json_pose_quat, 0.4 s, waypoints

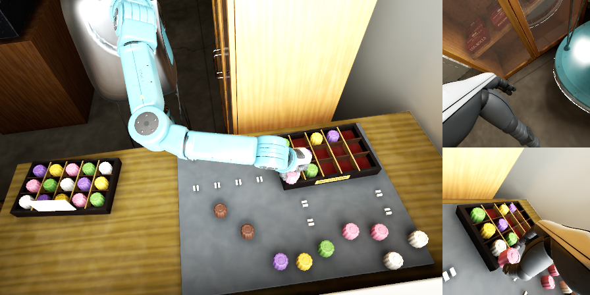R 360 -643 923, 0 0 -100, 99 16 -1, 19, tips 15 22 124, 15 69 125, 7 44 67. L 41 350 493, -34 0 -94, -94 0 34, 96, tips 15 12 123, 21 -106 124, 4 -106 125. Base. Camera 78 -991 1642, 13 57 -81, 95 -31 -6
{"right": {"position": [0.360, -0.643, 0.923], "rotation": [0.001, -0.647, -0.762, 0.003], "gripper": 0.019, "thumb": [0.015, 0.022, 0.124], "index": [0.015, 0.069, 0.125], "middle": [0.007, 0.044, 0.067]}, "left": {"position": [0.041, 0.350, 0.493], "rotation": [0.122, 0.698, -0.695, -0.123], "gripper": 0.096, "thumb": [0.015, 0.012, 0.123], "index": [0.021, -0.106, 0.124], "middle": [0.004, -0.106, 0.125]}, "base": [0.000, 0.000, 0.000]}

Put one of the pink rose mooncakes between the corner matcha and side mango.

{"right": {"position": [0.446, -0.533, 0.920], "rotation": [0.001, -0.493, -0.870, 0.000], "gripper": 0.004, "thumb": [0.016, 0.028, 0.123], "index": [0.016, 0.063, 0.124], "middle": [0.006, 0.044, 0.068]}, "left": {"position": [0.040, 0.350, 0.493]}}
